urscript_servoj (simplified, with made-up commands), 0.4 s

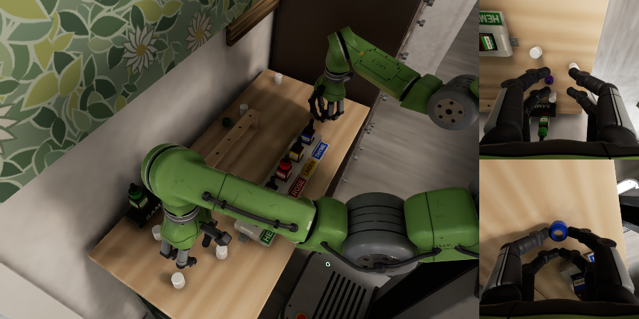R joints 16 -31 51 75 141 116 -30, 381 -285 41, 0 0 -100, -91 42 0, 22, tips 18 -20 146, 18 19 145, -18 6 141, -18 -6 141. L joints 21 -23 62 70 127 139 17, 425 328 139, 0 0 -100, -1 100 0, 28, tips 18 22 147, 18 -22 147, -18 -22 147, -18 22 147. Torso joints 827. Base. Camera 208 511 763, 32 -53 -78, -84 -54 2
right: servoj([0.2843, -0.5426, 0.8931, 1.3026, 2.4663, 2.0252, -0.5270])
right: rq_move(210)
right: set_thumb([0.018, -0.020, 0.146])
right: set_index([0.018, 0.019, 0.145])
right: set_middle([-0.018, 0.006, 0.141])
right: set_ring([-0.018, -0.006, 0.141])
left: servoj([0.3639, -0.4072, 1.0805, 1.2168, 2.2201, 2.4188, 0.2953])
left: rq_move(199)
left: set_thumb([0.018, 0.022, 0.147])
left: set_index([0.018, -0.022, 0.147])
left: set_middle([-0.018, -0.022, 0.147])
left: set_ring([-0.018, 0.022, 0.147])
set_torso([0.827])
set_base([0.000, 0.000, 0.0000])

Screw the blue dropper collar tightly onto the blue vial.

right: servoj([0.1425, -0.3201, 1.0170, 1.0465, 2.3911, 2.1667, -1.1241])
right: rq_move(239)
right: set_thumb([0.018, -0.006, 0.142])
right: set_index([0.018, 0.000, 0.138])
right: set_middle([-0.018, 0.000, 0.140])
right: set_ring([-0.018, -0.001, 0.140])
left: servoj([0.3646, -0.4088, 1.0814, 1.2182, 2.2201, 2.4191, 0.2945])
left: rq_move(200)
left: set_ring([-0.018, 0.021, 0.147])
